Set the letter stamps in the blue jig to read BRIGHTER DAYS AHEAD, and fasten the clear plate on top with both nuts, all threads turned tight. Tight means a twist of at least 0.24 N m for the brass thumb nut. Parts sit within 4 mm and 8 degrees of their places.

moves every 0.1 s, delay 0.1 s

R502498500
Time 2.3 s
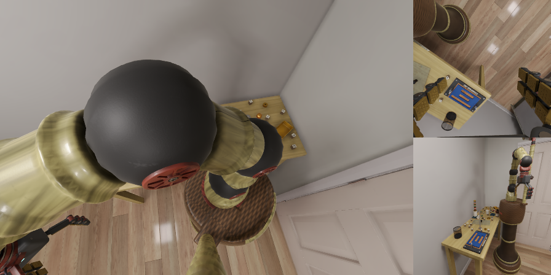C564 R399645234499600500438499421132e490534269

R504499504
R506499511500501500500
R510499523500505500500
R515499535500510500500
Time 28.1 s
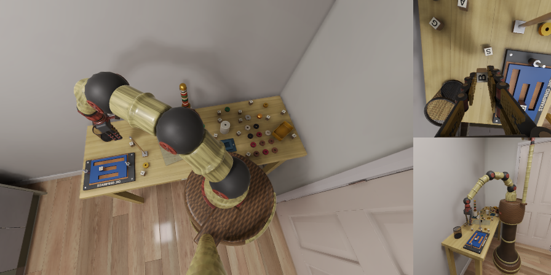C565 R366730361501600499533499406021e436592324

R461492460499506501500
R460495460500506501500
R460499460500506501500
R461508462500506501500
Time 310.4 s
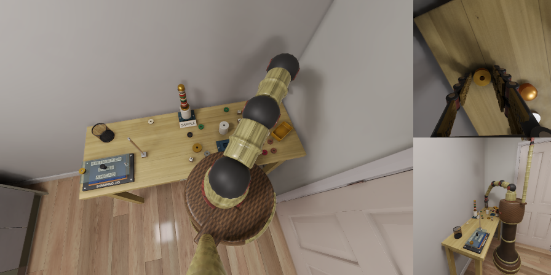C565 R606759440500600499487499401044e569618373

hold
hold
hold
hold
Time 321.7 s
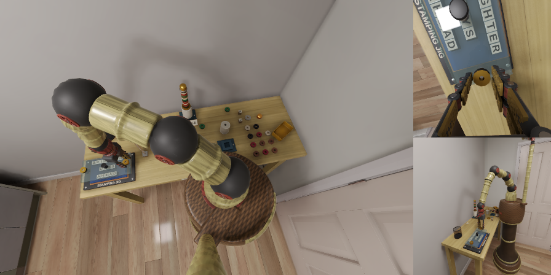C565 R382743327500600501501499600040e430582310

R502498500500452500500
R502498500499446500500
R502498500499443500500
R501498500499443501500
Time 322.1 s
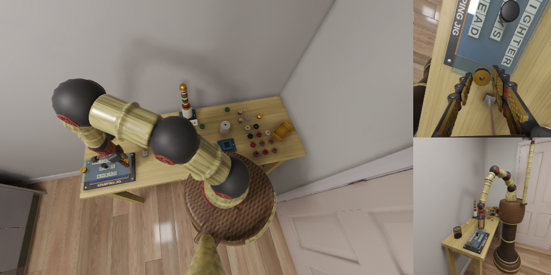C565 R382743327500600501436500577040e431582310

R502498500499443501500e495502503
R502498500500443500500
R502499500500443500500
R501498500499443500500
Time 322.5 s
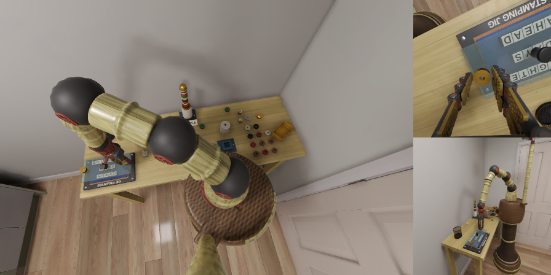C565 R382743327499600501400499497040e430581310

R501498501499443500500
R501498501500443500500
R502498500500443500500
R501498500499443500500
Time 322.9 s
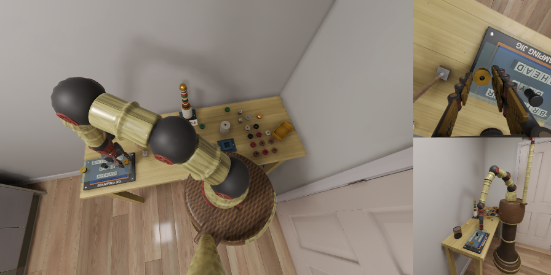C565 R382743327500600500426500432040e430582310

R501498500499443500500
R502498500499443501489
R502498500499443501500
R502498500500451500500
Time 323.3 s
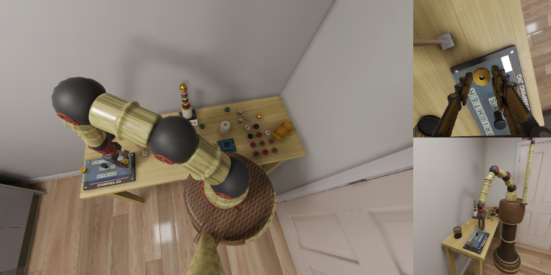C565 R382743327500600499499499400040e430582311

R502499500500488500500
R502499500500529500500
R502498500501552500500
R502498500501557500500
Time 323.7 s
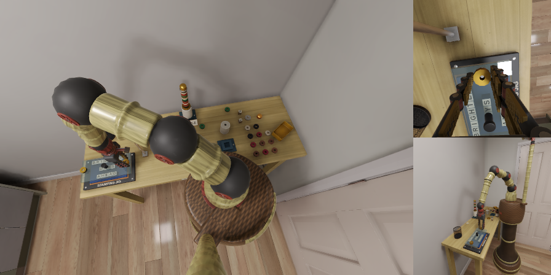C565 R382743327500600499489499401034e431582311

R502498500501557500500
R502498500500558500500
R502498500500557500500
R502498500501557500500
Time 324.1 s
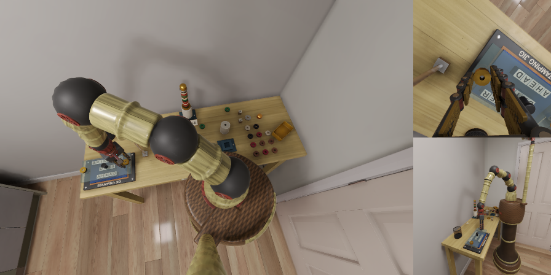C565 R382743327500600499427499432034e431582310

R501498499501557500500
R501498499501557500500
R501498500500557500500
R501498500500557500500
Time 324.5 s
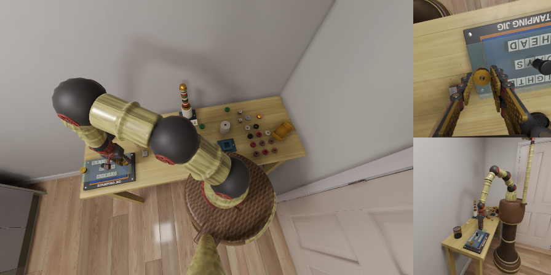C565 R382743327499600500401499516034e431582310

R501498500500557500500
R501498500500557500500e493503501
R501498500500557500500
R501498500500557499510
